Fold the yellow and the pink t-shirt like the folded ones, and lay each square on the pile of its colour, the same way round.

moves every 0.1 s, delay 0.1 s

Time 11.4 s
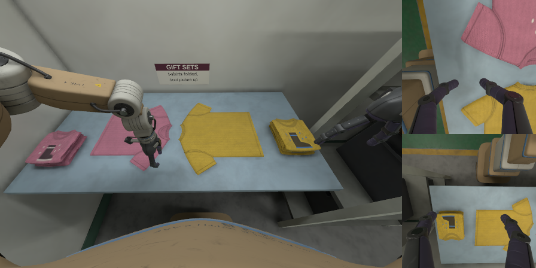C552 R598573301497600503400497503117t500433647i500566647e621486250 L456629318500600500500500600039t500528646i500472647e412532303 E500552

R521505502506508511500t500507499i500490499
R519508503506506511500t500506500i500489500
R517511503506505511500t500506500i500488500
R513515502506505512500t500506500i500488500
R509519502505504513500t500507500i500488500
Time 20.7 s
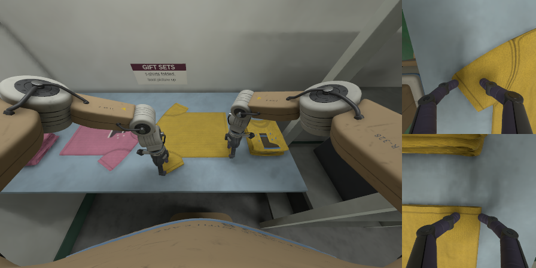C552 R538649338500600500500500400034t500475646i500525647e569549304 L459649317500600500500500600039t500528646i500472647e419546304 E500552

hold
R501498498 L500498499
hold
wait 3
R502498499 L501498499
hold
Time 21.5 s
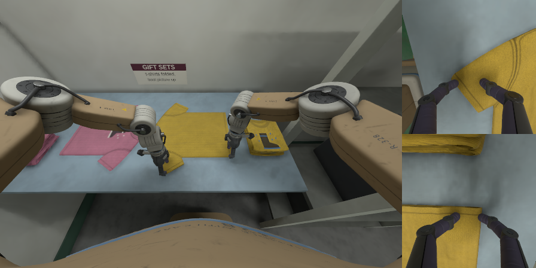C552 R538649338500600500500500400034t500475646i500525647e569550304 L459650317500600500500500600039t500528646i500472647e419546304 E500552

hold
hold
R500500498 L500500499
R500501498 L500501499
L500501499
hold
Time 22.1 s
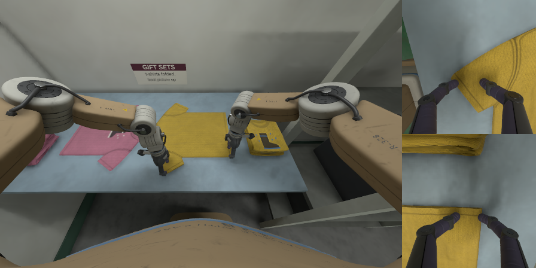C552 R538650338500600500500500400034t500475646i500525647e569550304 L460650318500600500500500600039t500528646i500472647e419547304 E500552

hold
hold
R501500498 L500500498
R501501498
L500500499
hold
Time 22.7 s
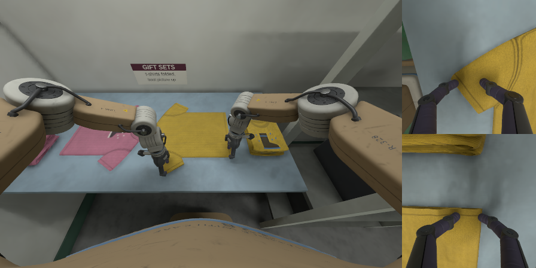C552 R538651338500600500500500400034t500475646i500525647e569550304 L460651318500600500500500600039t500528646i500472646e419547304 E500552

hold
R500500500 L500500499
L500501499
R500500500t500499500
hold
Lt500501500
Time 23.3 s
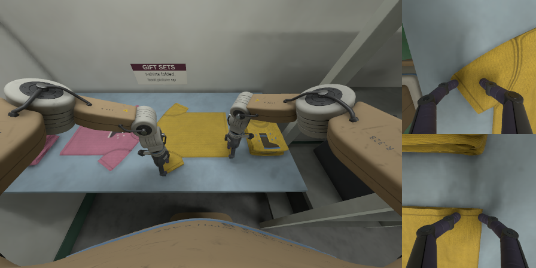C552 R538651339500600500500500400033t500476646i500525646e568551304 L460651318500600500500500600039t500528646i500472646e419547304 E500552

Rt500498501
hold
Rt500503501i500495500 Lt500495500i500504500
Rt500504500
Rt500505500i500495500 Lt500495500i500504500
Rt500505500i500495500 L500501498t500495500i500504500
Rt500505500i500495500 Lt500495500i500504500
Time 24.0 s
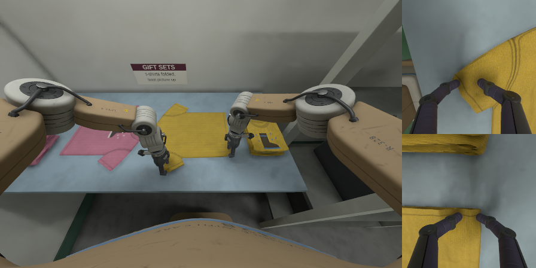C552 R538651339500600500500500400024t500480646i500520646e568551304 L460651318500600500500500600032t500524646i500475646e419547304 E500552

Rt500505500i500495500 Lt500495500i500504500
Rt500505500i500495500 Lt500495500i500504500
Rt500504500i500495500 Lt500496500
Rt500504500i500495500 Lt500496500i500504500
Rt500504500i500495500 Lt500496501i500498501
